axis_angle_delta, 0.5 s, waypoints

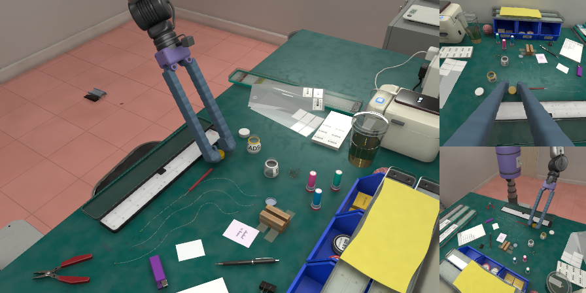R 595 -694 40, -8 -56 -83, -99 14 0, 31. Camera -65 -1194 767, 60 46 -65, 58 -81 -3

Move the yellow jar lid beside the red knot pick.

position: -8.8 -3.0 1.4; rotation: -0.02 0.02 -1.00 6.1; gripper: 2.7
